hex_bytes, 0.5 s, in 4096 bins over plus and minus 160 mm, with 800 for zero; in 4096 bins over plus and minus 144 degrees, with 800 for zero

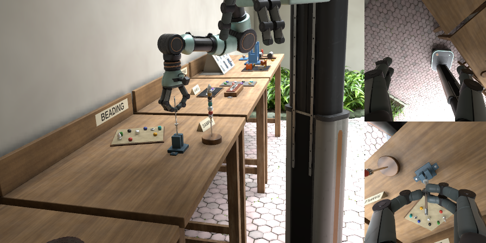R -47 354 1346, 0 100 0, -76 0 -65, 5, tips 0 -13 129, 12 9 131, -12 9 131. L 109 53 704, 0 100 0, -44 0 90, 126, tips 0 75 145, 12 -74 147, -12 -74 147. Base. Camera 501, -2 28 96, 100 7 0

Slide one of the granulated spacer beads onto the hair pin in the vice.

7FF7FD937800800800FFF8008118038007F780D8007F0808800800800800800800000800800800800800800800800800800800800
